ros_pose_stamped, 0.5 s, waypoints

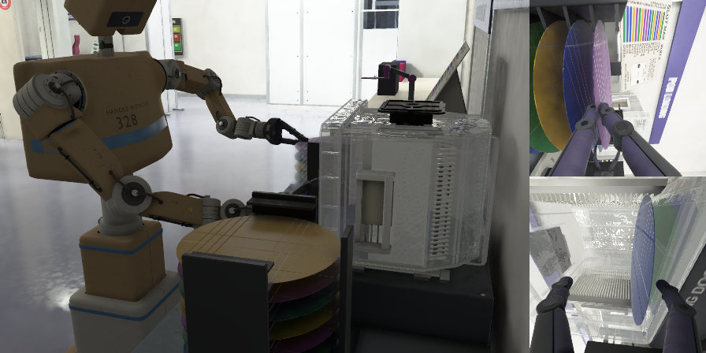R 637 -43 1005, 96 25 8, 8 2 -100, 124, tips 0 -75 146, 0 66 148. L 455 420 1081, 98 -21 1, -1 0 100, 0, tips 0 -21 144, 0 -33 158. Base. Camera 885 -1255 1455, -31 91 -29, 95 32 -2
right_pose: {position: {x: 0.6369, y: -0.0433, z: 1.0050}, orientation: {x: -0.535, y: 0.415, z: -0.449, w: 0.583}}
right_gripper: {position: 0.1244}
right_thumb: {thumb_x: 0.0000, thumb_y: -0.0748, thumb_z: 0.1459}
right_index: {index_x: 0.0000, index_y: 0.0662, index_z: 0.1483}
left_pose: {position: {x: 0.4547, y: 0.4200, z: 1.0809}, orientation: {x: 0.546, y: 0.442, z: 0.447, w: 0.554}}
left_gripper: {position: 0.0000}
left_thumb: {thumb_x: 0.0000, thumb_y: -0.0212, thumb_z: 0.1441}
left_index: {index_x: 0.0000, index_y: -0.0329, index_z: 0.1579}
base: {forward: 0.0000, left: 0.0000, turn_left: 0.000}

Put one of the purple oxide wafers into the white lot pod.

right_pose: {position: {x: 0.6075, y: -0.0255, z: 1.0062}, orientation: {x: -0.543, y: 0.416, z: -0.444, w: 0.579}}
right_gripper: {position: 0.1261}
right_thumb: {thumb_x: 0.0000, thumb_y: -0.0744, thumb_z: 0.1463}
right_index: {index_x: 0.0000, index_y: 0.1019, index_z: 0.1297}
left_pose: {position: {x: 0.4558, y: 0.4199, z: 1.0786}, orientation: {x: 0.549, y: 0.444, z: 0.445, w: 0.550}}
left_thumb: {thumb_x: 0.0000, thumb_y: -0.0571, thumb_z: 0.1102}
left_index: {index_x: 0.0000, index_y: 0.0217, index_z: 0.1429}
base: {forward: 0.0001, left: -0.0001, turn_left: 0.000}
